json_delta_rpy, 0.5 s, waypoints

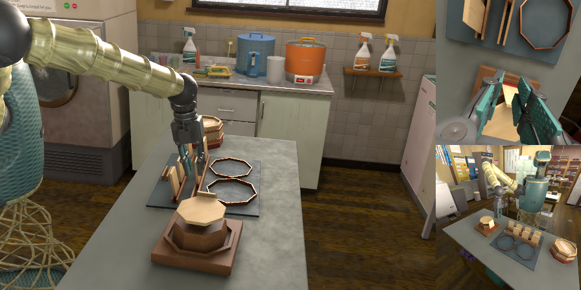R 652 -366 183, 17 -4 -99, 91 -39 17, 24. Camera 428 -1408 724, 25 88 -40, 97 -25 4

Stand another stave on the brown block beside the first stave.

{"arm": {"position": {"x": -7.6, "y": 25.7, "z": -0.4}, "rotation": {"roll": 5.9, "pitch": 0.4, "yaw": -33.3}}}
